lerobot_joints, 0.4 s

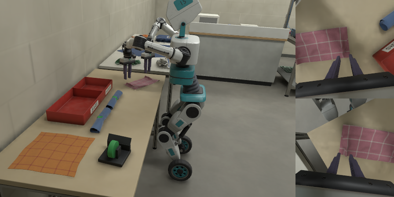R joints 121 35 -121 127 104 -66 115, 341 -133 68, 0 0 -100, 54 84 0, 34. L joints 109 19 -114 91 109 -73 32, 473 71 67, 0 0 -100, 54 84 0, 34. Torso joints 294. Base. Camera 43 1951 770, 12 -90 -42, -99 -16 5
{"right_j1.pos": 120.5, "right_j2.pos": 34.8, "right_j3.pos": -121.0, "right_j4.pos": 126.5, "right_j5.pos": 103.8, "right_j6.pos": -66.0, "right_j7.pos": 114.8, "right_grip.pos": 27, "left_j1.pos": 109.3, "left_j2.pos": 19.2, "left_j3.pos": -114.4, "left_j4.pos": 91.2, "left_j5.pos": 108.8, "left_j6.pos": -72.6, "left_j7.pos": 32.3, "left_grip.pos": 27, "t1.pos": 293.7, "forward.pos": 0.0, "left.pos": 0.0, "turn_left.pos": 0.0}

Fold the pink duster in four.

{"right_j1.pos": 119.8, "right_j2.pos": 35.4, "right_j3.pos": -120.1, "right_j4.pos": 126.5, "right_j5.pos": 103.5, "right_j6.pos": -66.9, "right_j7.pos": 106.8, "right_grip.pos": 27, "left_j1.pos": 109.7, "left_j2.pos": 19.8, "left_j3.pos": -114.3, "left_j4.pos": 93.1, "left_j5.pos": 108.5, "left_j6.pos": -72.4, "left_j7.pos": 33.5, "left_grip.pos": 27, "t1.pos": 293.8, "forward.pos": 0.0, "left.pos": 0.0, "turn_left.pos": 0.0}
